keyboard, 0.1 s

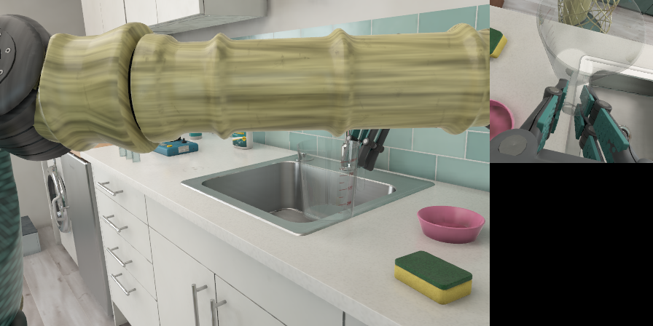R 229 210 830, -40 88 -24, -51 0 86, 21. Camera 1262, -1 24 97, 100 5 0

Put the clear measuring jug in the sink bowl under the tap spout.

> r1 w10 e4 x21
